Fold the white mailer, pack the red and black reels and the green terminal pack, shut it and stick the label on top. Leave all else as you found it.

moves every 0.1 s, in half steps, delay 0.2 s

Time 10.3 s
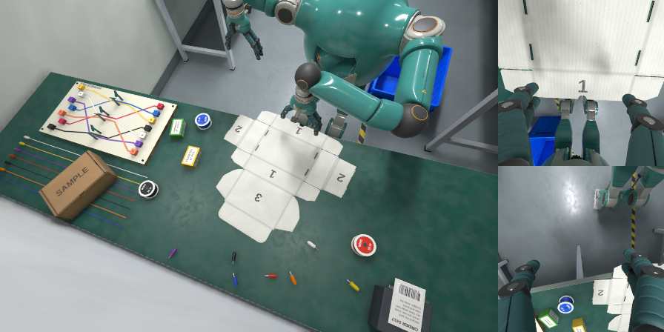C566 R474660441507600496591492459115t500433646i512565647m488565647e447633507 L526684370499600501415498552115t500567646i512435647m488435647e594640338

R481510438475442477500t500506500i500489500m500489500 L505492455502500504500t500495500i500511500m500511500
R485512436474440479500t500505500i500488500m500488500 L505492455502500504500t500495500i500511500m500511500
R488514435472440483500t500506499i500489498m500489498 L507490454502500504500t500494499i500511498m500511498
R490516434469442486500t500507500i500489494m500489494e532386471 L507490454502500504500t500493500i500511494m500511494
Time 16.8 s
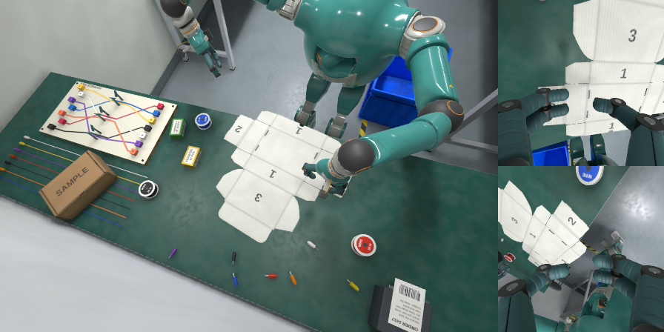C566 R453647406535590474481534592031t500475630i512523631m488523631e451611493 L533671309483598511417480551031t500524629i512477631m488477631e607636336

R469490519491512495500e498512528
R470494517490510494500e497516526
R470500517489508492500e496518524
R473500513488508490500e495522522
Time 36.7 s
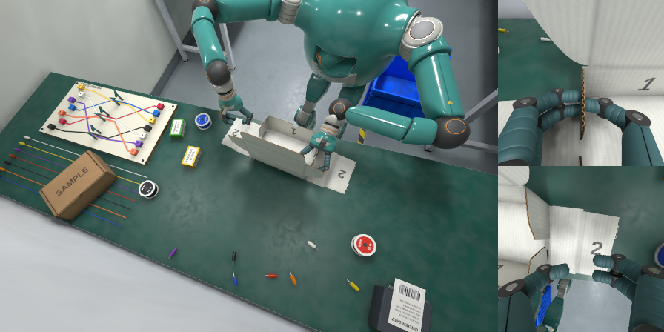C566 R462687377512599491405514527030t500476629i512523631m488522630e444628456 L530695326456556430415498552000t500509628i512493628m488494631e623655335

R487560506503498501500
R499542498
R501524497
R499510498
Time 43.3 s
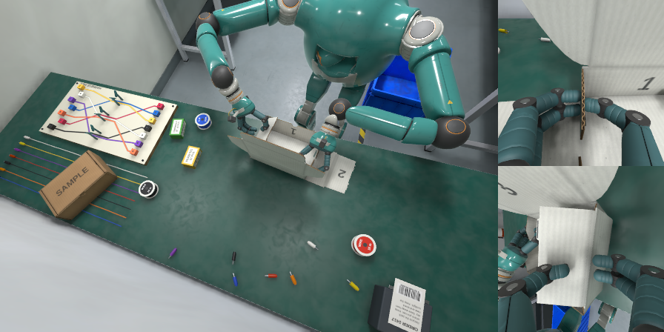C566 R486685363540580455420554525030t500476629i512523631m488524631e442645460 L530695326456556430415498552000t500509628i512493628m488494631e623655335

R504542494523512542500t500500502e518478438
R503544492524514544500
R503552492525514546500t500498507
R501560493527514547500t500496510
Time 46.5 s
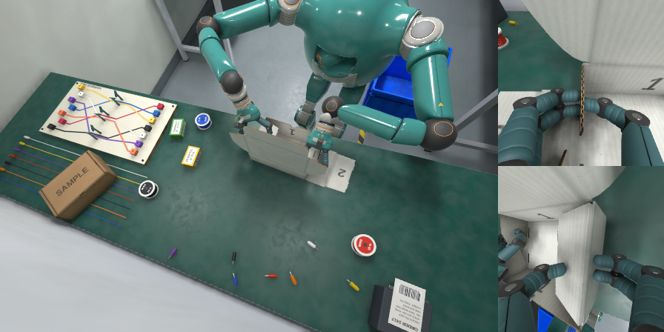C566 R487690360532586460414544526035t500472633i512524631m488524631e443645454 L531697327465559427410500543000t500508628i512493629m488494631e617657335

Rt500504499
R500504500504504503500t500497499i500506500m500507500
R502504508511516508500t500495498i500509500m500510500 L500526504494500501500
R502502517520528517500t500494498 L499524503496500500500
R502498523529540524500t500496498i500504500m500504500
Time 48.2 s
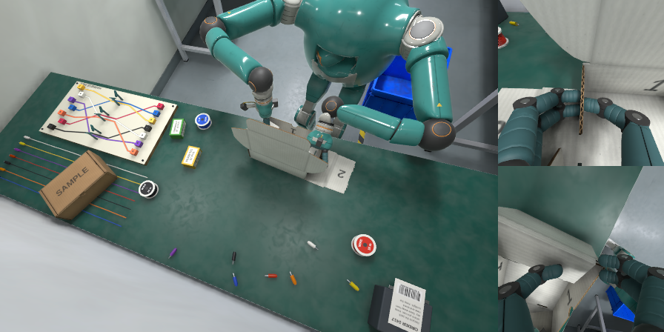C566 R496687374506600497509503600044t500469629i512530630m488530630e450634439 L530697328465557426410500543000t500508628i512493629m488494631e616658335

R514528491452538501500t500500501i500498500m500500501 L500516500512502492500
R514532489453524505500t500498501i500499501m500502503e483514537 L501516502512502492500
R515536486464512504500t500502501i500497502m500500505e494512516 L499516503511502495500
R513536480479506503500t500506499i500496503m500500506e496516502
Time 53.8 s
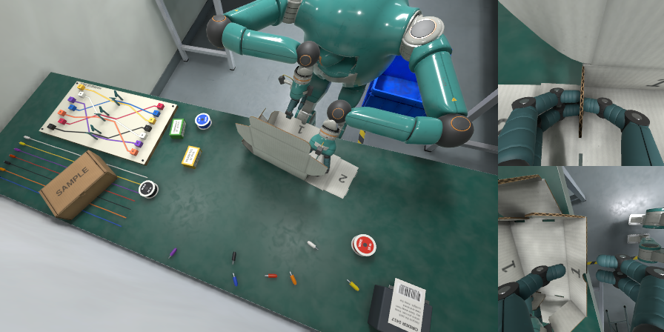C566 R522690382484596476550529582038t500471629i512527631m488526630e462629423 L531698326464574444415500553000t500508628i512492628m488493632e623651334

R499514498
hold
R500502500 Lt500485490i500513495m500517488
Ri500499500m500499500
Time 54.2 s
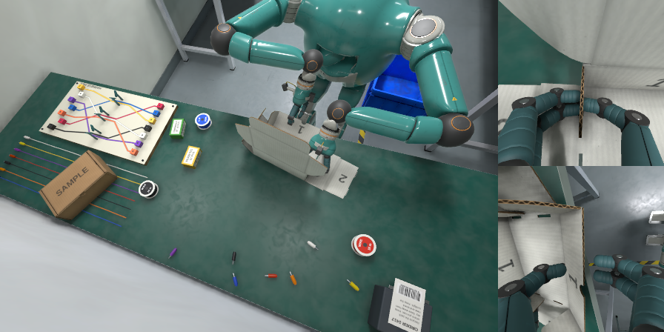C566 R522696381480592467549538579034t500473630i512525630m488524630e463631421 L531698326464574444415500553000t500508628i512492628m488493632e623651334

R498506496494502505500t500504500i500495500m500495500
R494512492483504511500 L499522498505502496500
R494514487476502514500t500504500i500495500m500495500 L499522498503504496500
R491510486473500518500t500503500i500495500m500495500
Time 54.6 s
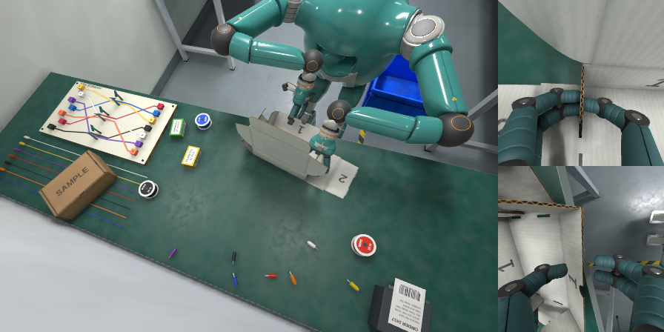C566 R522696381477591464548542577030t500475630i512523631m488522630e464632420 L531698326464575444416500553000t500508628i512492628m488493632e623651334

R492506488477500516500t500503500i500495500m500495500
R496504491483500511500t500503500i500495500m500495500
R497504495489500505500t500504500i500495500m500495500
R498502496495500503500t500504499i500495500m500495500
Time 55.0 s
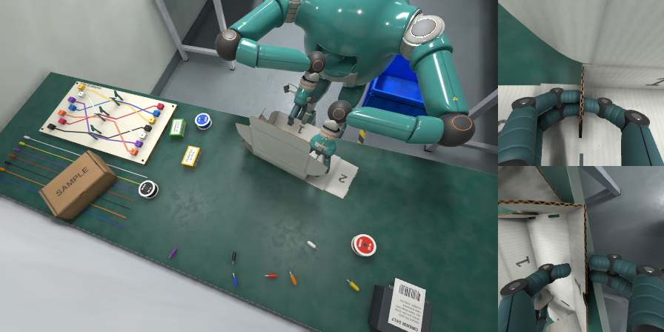C566 R520698378467580449543560567021t500479630i512517631m488517630e468634416 L531698326463574444416500555000t500508628i512492628m488493632e623651334

R496502497496500502500t500504499i500495500m500495500
R496502495t500504500i500495500m500495500
R497500495502500499500t500504500i500495500m500495500
R497498495504500498500t500504500i500495500m500495500
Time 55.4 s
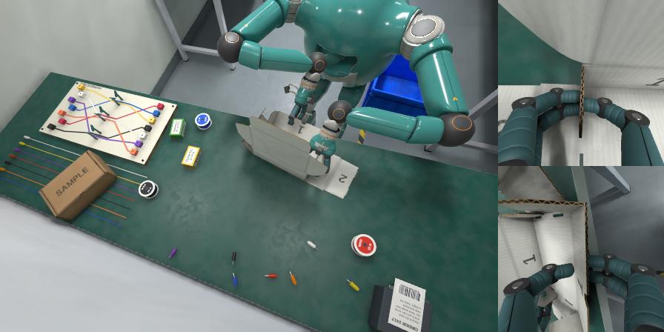C566 R520698378465576446541565564011t500483629i512512631m488511630e468635416 L531698326463574444416500555000t500508628i512492628m488493632e623651334

R495496494509500496500t500504500i500495500m500495500
R493494490517502489500t500505500i500496500m500500501e484482517
R491492486527502482500t500505500i500500499m500501500e475480526
R489490481534500479500t500503498i500497498m500497498e474484528
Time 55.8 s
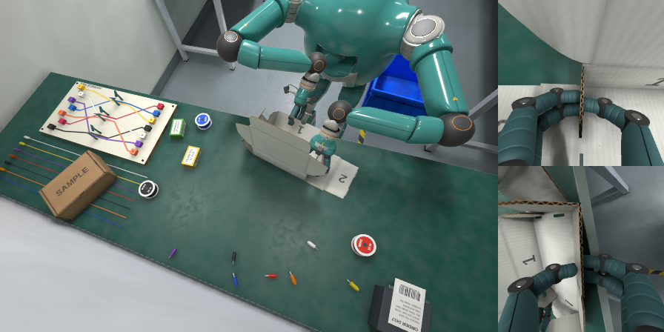C566 R519697377467580450543560567001t500488630i512506631m488506631e466633418 L531698326463574444416500555000t500508628i512492628m488493632e623651334

R487490478540500476500t500508494i500491495m500490495e474488528
R485490474542500473500t500512490i500485491m500485491
R484494472544500472500t500514489i500485491m500485491
R488500475542500473500t500515489
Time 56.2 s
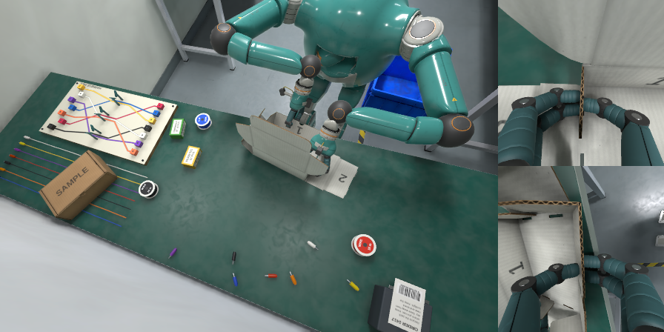C566 R517695374481594472551534579000t500490629i512506630m488506630e462630423 L531698326463574444416500555000t500508628i512492628m488493632e623650335

R488500475537500475500 L497520499499500498500
R489504477532500478500 L498520501491502504500
R491504482522500485500 L500520500485502510500
R497504488510500493500 L499520498481500511500i500514493m500516489
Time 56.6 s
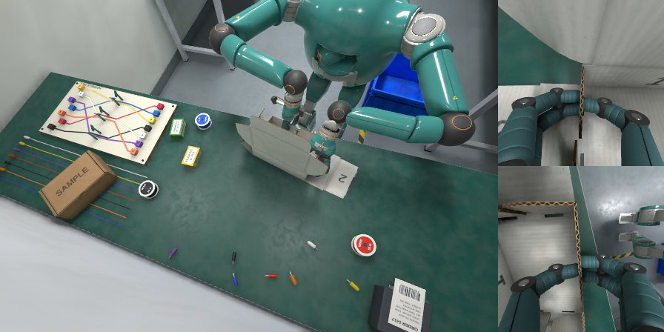C566 R515694371500600500554500584000t500491629i512505630m488505630e462633422 L531698326463573442416500554000t500508628i512492629m488493632e624651335

L500520500480500510500
L498518501482502509500
L498518501489502505500
hold
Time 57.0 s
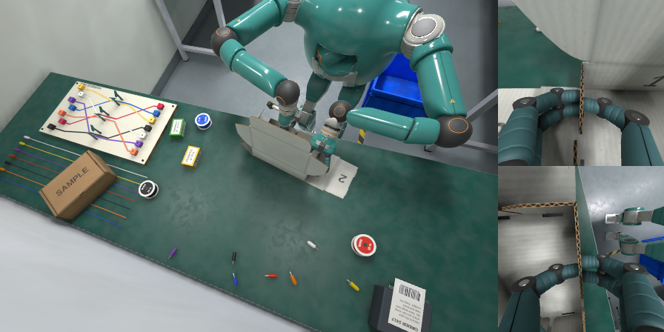C566 R514694370505600507554491584000t500491629i512505630m488506630e463634421 L531698326457560432416500554000t500508628i512492630m488493632e625656335

hold
R500504496t500511492i500490494m500489494
R500502500t500503498i500497499m500497499
R500498500t500499500i500501500m500501500
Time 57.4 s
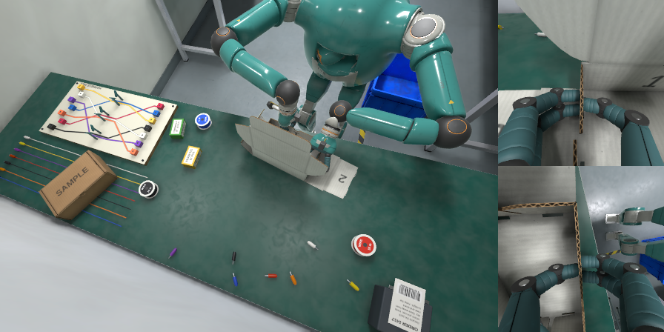C566 R514694370505600507554491584000t500491629i512505630m488506630e462634421 L531698326456559432416500554000t500508628i512492630m488493632e625656335

R499492498500498500500t500498500i500502500m500502500 L497520499495500503500
R496466502496494502500t500497500i500504500m500504500
R491440504490486507500t500496499i500505499m500505499
R480426510485472510500t500487500i500514500m500514500
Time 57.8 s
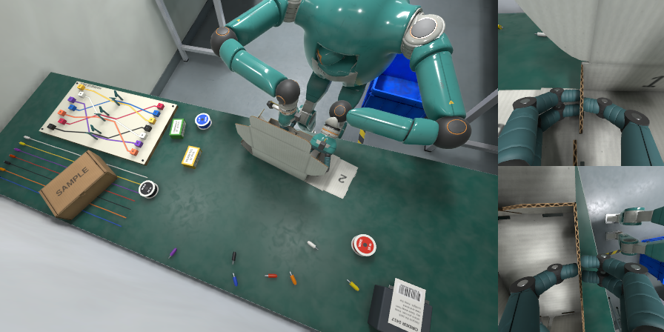C566 R514692370505600507553492584002t500488630i512507631m488507630e462632422 L531698326456559432416500554000t500508628i512492630m488493632e625656335

R469428513480460510500t500488501i500514500m500514500
R457442512478454511500m500511501
R452460512478452511500t500497500
R452468510478452511500
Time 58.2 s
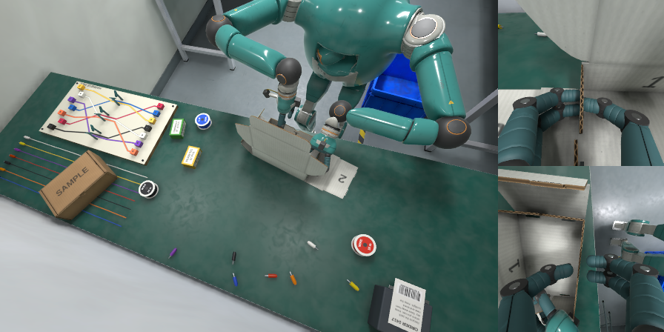C566 R509677372497600494532507594025t500477630i512519630m488519630e457624430 L531698326456559432416500554000t500508628i512492630m488493632e625656335

R450470511478452511500
R450472511478450511500
R452474510478450509500
R454482507478450504500e468502585
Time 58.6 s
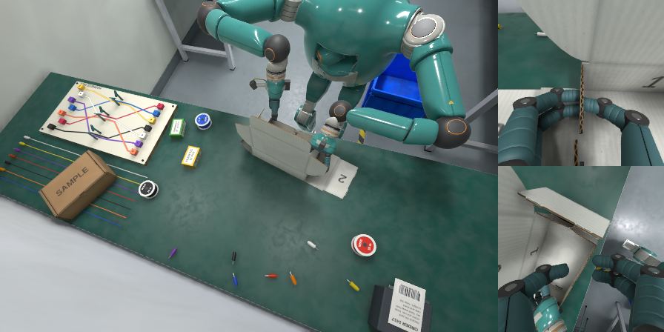C566 R499669375494597475496524597030t500475629i512523630m488523631e450623444 L531698326456559432416500554000t500508628i512492630m488493632e625656335

R456492501478450500500e473504587
R457502499478450495500e477516585
R458508496477452494500
R460512495476452492500
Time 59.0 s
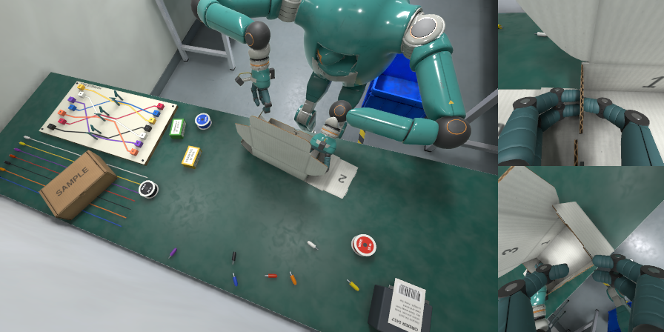C566 R490666376504591458461540583030t500475629i512523630m488523631e444624462 L531698326456559432416500554000t500508628i512492630m488493632e625656335

R462514494478450491500
R461516492478450491500
R460522491475450490500
R463540493475454490500
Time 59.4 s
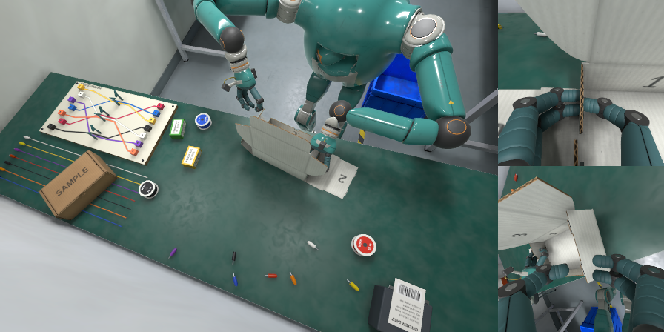C566 R481668375526582449438555556030t500475630i512523630m488523631e441629476 L531698326456559432416500554000t500508628i512492630m488493632e625656335

R468560493477460489500
R480566496484474490500
R492562497492490493500
R499538498
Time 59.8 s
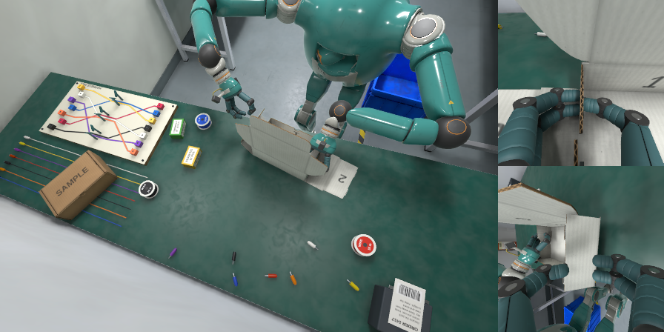C566 R474677374548570447430566525030t500475629i512523630m488523631e440638479 L531698326456559432416500554000t500508628i512492630m488493632e625656335

hold
hold
hold
hold
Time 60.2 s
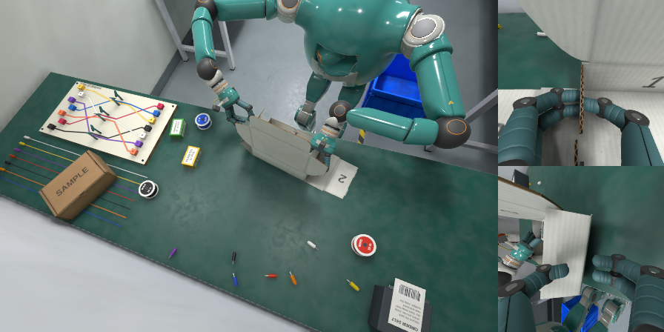C566 R474683374550568447430568522030t500475630i512523630m488523631e440640479 L531698326456559432416500554000t500508628i512492630m488493632e625656335

hold
R498500501
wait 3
R517510489e500498487
R534516479
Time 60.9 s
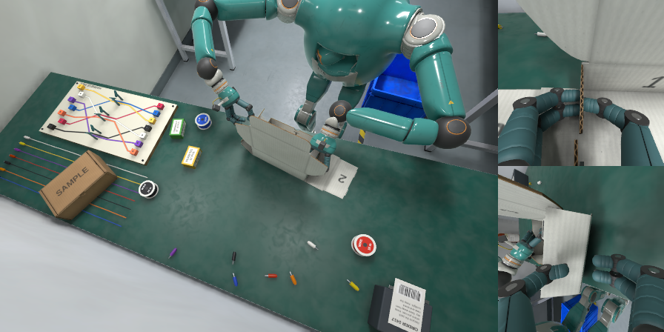C566 R474683374550568447430568522030t500475630i512523630m488523631e440640480 L531698326456559432416500554000t500508628i512492630m488493632e625656335

R544516472502502504500
R548514470504504507500
R547506468508504512500
R540504472513504518500
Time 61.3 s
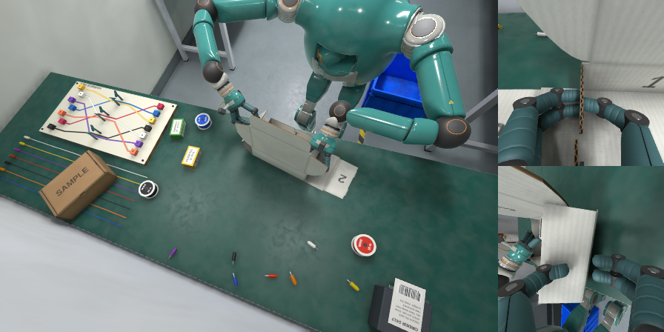C566 R482686370548570447429567523030t500476629i512523630m488523631e440641473 L531698326456559432416500554000t500508628i512492630m488493632e625656335

R529506477514506524500
R519510484515508526500t500501500
R512518488519510531500
R508526489522512536500i500500501
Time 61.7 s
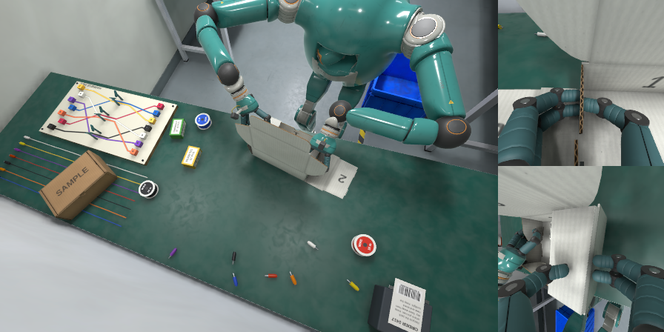C566 R489687365536580452422554532030t500476629i512523630m488523631e442638461 L531698326456559432416500554000t500508628i512492630m488493632e624656335

R505530491525512541500t500500501
R503534492527514542500e532484415
R503536492527514542500e542486408 L500520500
R500536491523512542500e544492416
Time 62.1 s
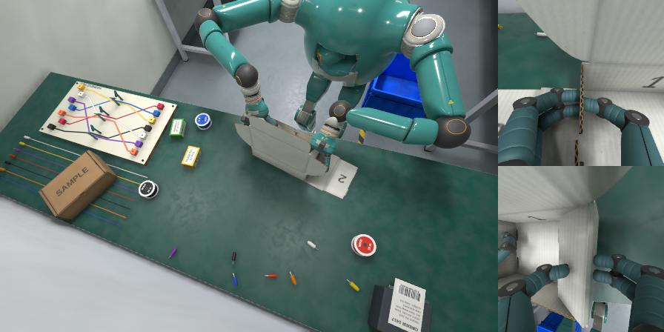C566 R491692364509593465415525546030t500476629i512523631m488523631e447635445 L531698326456559432416500554000t500508628i512492630m488493632e624656335

R491526486496510542500i500499500e532496447
R482514482468508540500t500501501
R481506478455504535500
R481506476455500531500t500501500i500495500m500496500
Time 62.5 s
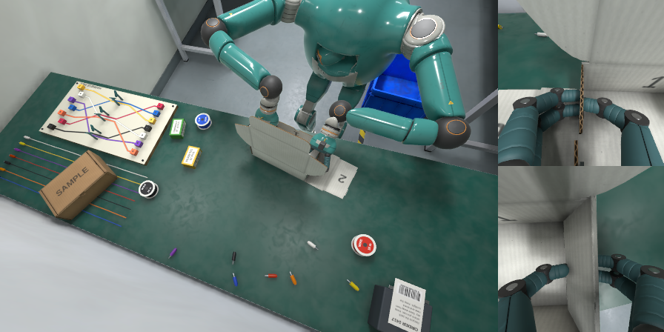C566 R489697361477592470416497555031t500475630i512523631m488523631e453634434 L531698326456559432416500554000t500508628i512493630m488493632e624656335

R485502483468500520500i500494500m500495500
R486502494481500511500t500500499m500495500
R488502499488500508500i500494499m500495500
R492502502491500504500i500494499m500495500
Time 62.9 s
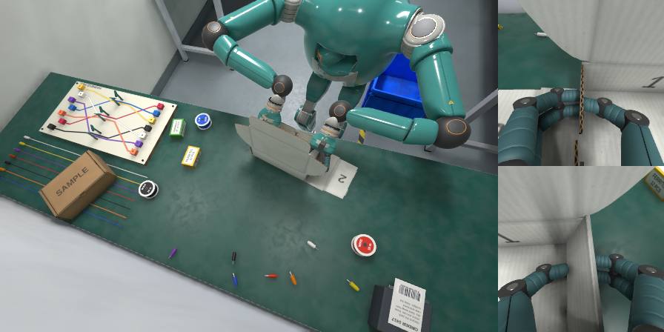C566 R486697357460575447418496557027t500475630i512519631m488520631e453637434 L531698326456559432416500554000t500508628i512493630m488493632e624656335

R494500501493500504500i500495500m500495500
R494502501i500495500m500495500
R496502500498500501500i500495500m500495500
Ri500500499m500495500
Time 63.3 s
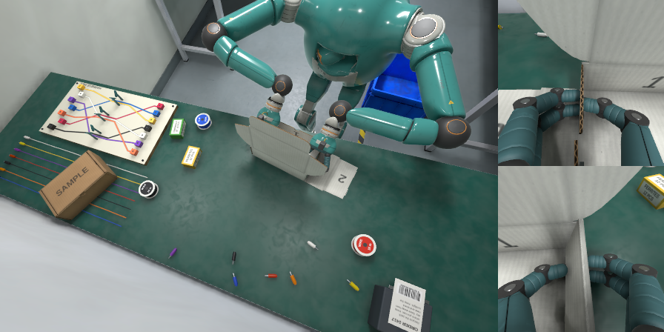C566 R484697358457570442418496557023t500473630i512513631m488514631e452638435 L531698326456559432416500554000t500508628i512493630m488493632e624656335

Ri500501500m500495500
Rt500508498i500497499m500498499
Rt500515494i500491496m500493495
R496502495500498500500t500520490i500487493m500488492
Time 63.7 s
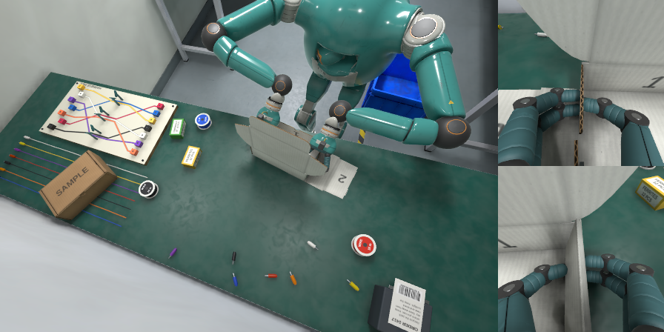C566 R484697358457569442418497557020t500474630i512512631m488510631e452638435 L531698326456559432416500554000t500508628i512493630m488493632e624656335

R494502492t500519489i500487492m500487491
R494500492500498500500t500518490i500486492m500486492
Rt500516491i500486494m500486493
Ri500486494
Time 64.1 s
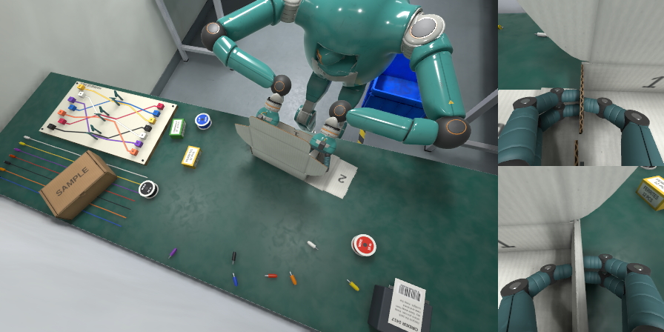C566 R483697357457569442417496556007t500483628i512507628m488507628e451638436 L531697326456559432416500554000t500508628i512492630m488493632e624656335

Rt500514491m500487494
Rm500487493
hold
R504500494498498501500t500513491i500489494m500490494
R502504495491498504500t500510493i500492496m500492496
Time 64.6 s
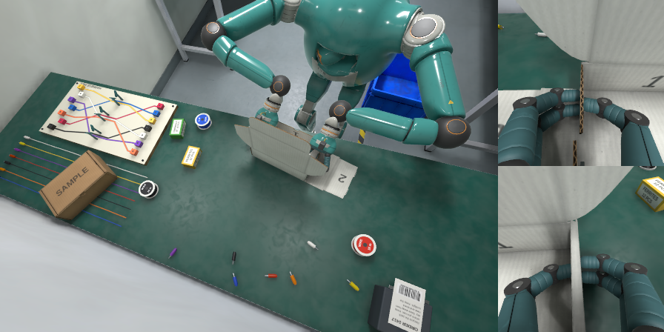C566 R483697357457569442417496556004t500484629i512505629m488505629e451638436 L531697326456559432416500554000t500508628i512492630m488493632e625656335

R500508496484498508500t500508495i500493497m500494497
R500510496482500509500t500507496i500494498m500495498 L498520501
R500516496483500511500t500506496m500496498
R500518496i500495498
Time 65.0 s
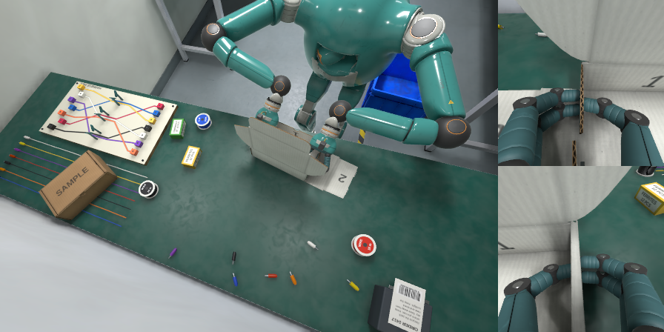C566 R482697357456565438417497556004t500484629i512505630m488505629e451640437 L531697326456558432416500554000t500508628i512492630m488493632e624656335

R500522496486500511500t500504497i500496498m500497498
R500522496484500512500t500501499i500499499m500498499e507522488
R501524497484500512500t500499500i500501500m500500501
Rt500498500i500502500m500501500
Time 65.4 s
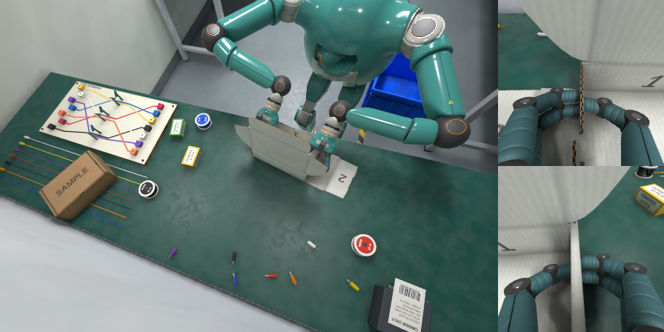C566 R482697357456564437417498556005t500484629i512506630m488506629e451640437 L531697326456559432416500554000t500508628i512492630m488493632e624656335

Rt500498500m500501500
R499526498486500513500
hold
hold
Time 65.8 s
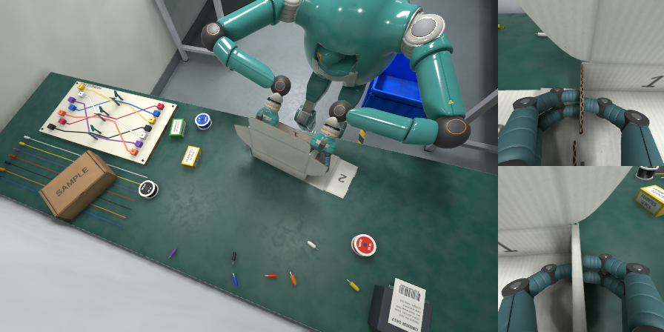C566 R483697356456562435417499555010t500481630i512509631m488509630e451640437 L531697326456559432416500554000t500508628i512492630m488493632e624656335

Ri500499499
R501528502490502512500t500505499
R502528504494502510500t500507498i500497499m500498500
R504530503t500508497i500496498m500497499
R504530503490502512500
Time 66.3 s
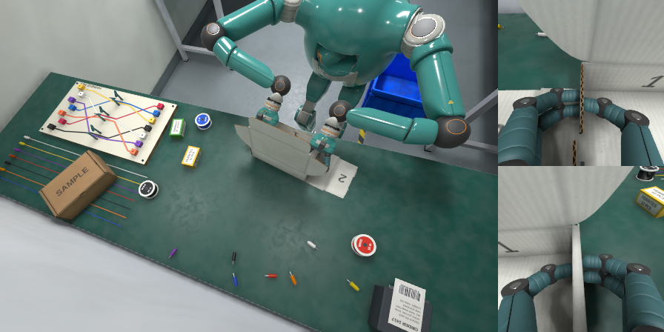C566 R483697356456562435417499555009t500482630i512509630m488509630e451639437 L531697326456559432416500554000t500508628i512492630m488493632e624656335

R504532503488502512500t500502499i500498499m500498499
Rt500499500i500501500m500501500
R504534503488502512500t500497500i500502500m500502500
Rt500496500i500503500m500503500
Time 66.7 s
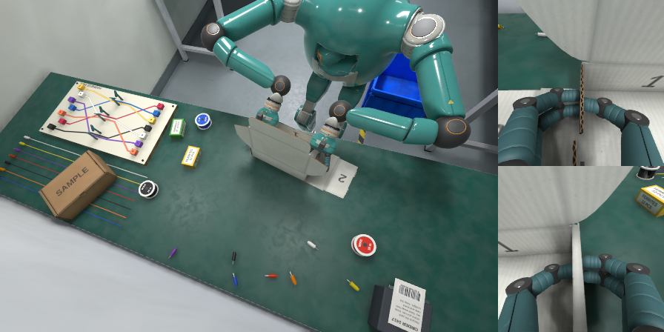C566 R483697356456562435417499555006t500485629i512508630m488509630e451640437 L531697326456559432416500554000t500508628i512492630m488493632e624656335

R502536504489502514500
Rm500501500
hold
hold
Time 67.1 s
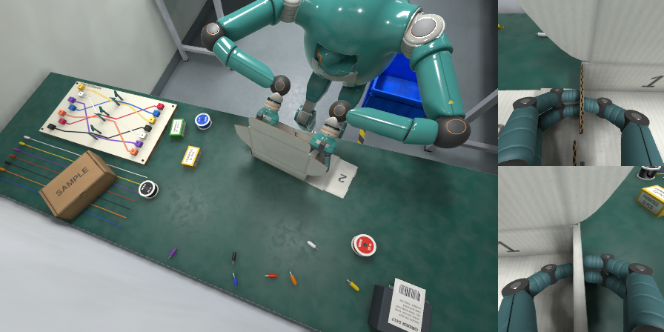C566 R483697356457562434416500555013t500481630i512511630m488511630e451640437 L531697326456559432416500554000t500508628i512492630m488493632e624656335

R501522502498504510500t500497500i500503500m500503500
R500510500504504505500t500494501i500508500m500508500
R497502495506504504500t500494500i500508500
R497500490509502500500t500495500
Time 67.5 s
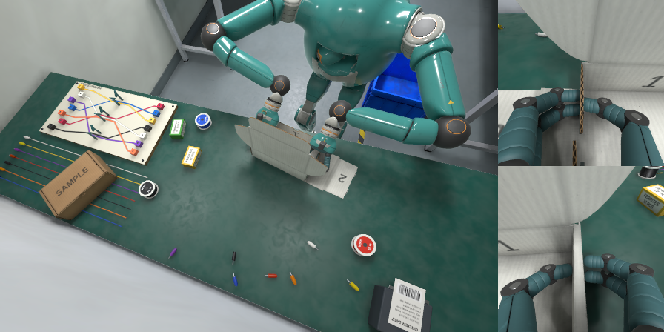C566 R483697357458566437416499555016t500479630i512513630m488513630e451639437 L531697326456559432416500554000t500508628i512492630m488493632e624656335

R497502490506502499500
R496502493t500499500
hold
Rt500501500
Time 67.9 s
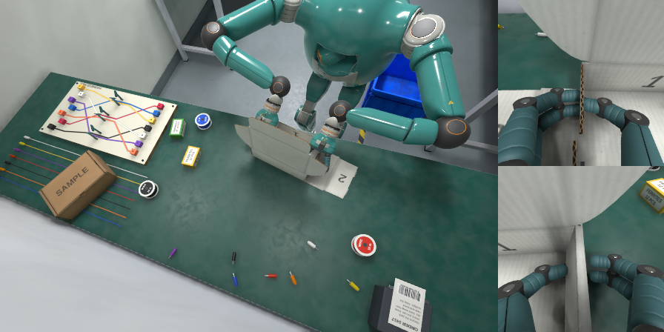C566 R483697356458570442417496555029t500474629i512520631m488519630e452638435 L531697326456559432416500554000t500508628i512492630m488493632e624656335

Rt500502500
Rt500503500i500496500m500496501
Ri500495500
Ri500495500m500495500
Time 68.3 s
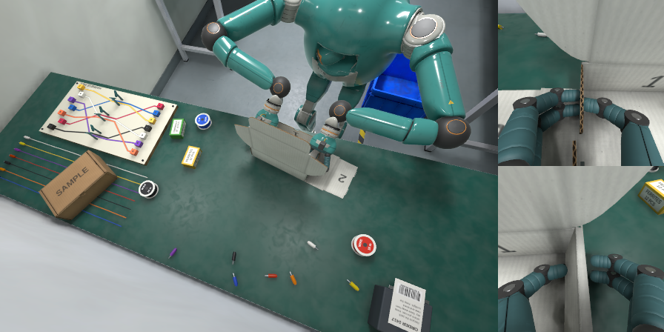C566 R483697355458569442417496556029t500474630i512520631m488519630e452638435 L531697326456559432416500554000t500508628i512492630m488493632e624656335

Ri500495500m500495500
Ri500495500m500495500
R496502497i500495500m500495500
Ri500495500m500495500
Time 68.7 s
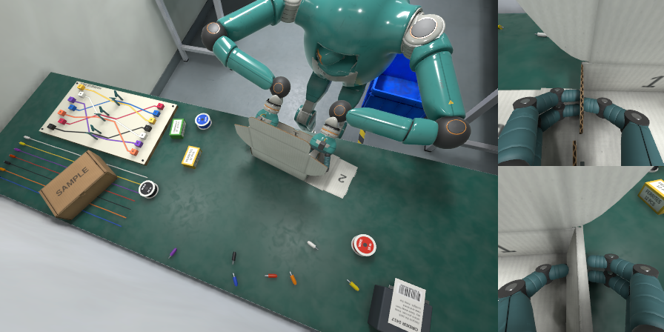C566 R483697355458569441417496556021t500475630i512514631m488514631e452638435 L531697326456559432416500554000t500508628i512492630m488493632e624656335

Rt500503500i500499500m500499500
R499502498t500510496i500496497m500496497
Rt500516492i500491494m500491494
Rt500519489i500487491m500487491
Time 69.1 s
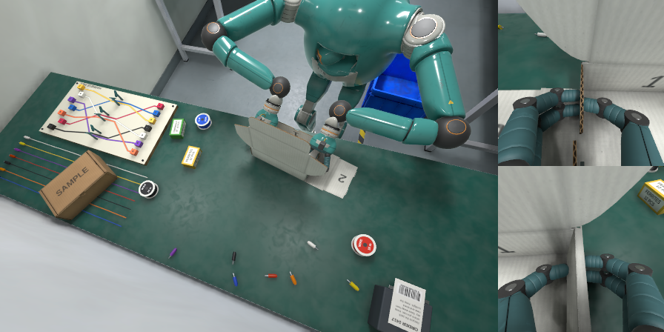C566 R482697355458569442417496556017t500476630i512511631m488510631e452638435 L531697326456559432416500554000t500508628i512492630m488493632e624656335

Rt500513493i500488493m500488493
Rt500512494i500487494m500487494
Rm500486494
Rt500513494i500486494m500486493
